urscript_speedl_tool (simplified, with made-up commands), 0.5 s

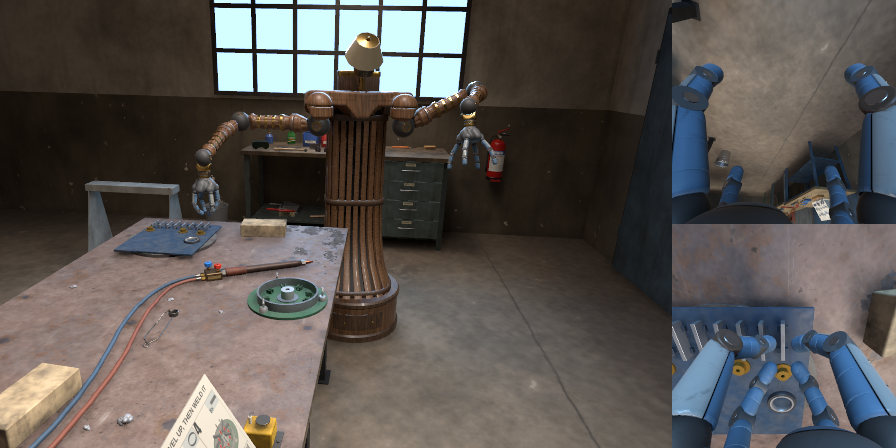R -654 703 2332, 1 100 0, 64 0 -77, 36, tips 0 -28 179, 27 0 179, 0 27 178, -28 0 178. L 673 407 2259, 7 95 -32, 54 23 81, 195, tips 0 110 179, 110 0 179, 0 -110 179, -110 0 179. Base. Camera 1571, 1 31 95, 100 -3 0

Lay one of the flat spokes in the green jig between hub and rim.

right: speedl(in_tool([0.001, 0.000, 0.046, 0.00, 0.00, 0.00]), a=5)
right: rq_move(208)
right: set_thumb([0.000, 0.000, 0.000])
right: set_index([0.000, 0.000, 0.000])
right: set_middle([0.000, 0.000, 0.000])
right: set_ring([0.000, 0.000, 0.000])
left: speedl(in_tool([0.001, 0.000, -0.001, 0.00, 0.00, 0.00]), a=5)
left: rq_move(0)
left: set_thumb([0.000, 0.000, 0.000])
left: set_index([0.000, 0.000, 0.000])
left: set_middle([0.000, 0.000, 0.000])
left: set_ring([0.000, 0.000, 0.000])
set_base([0.000, 0.000, 0.000])
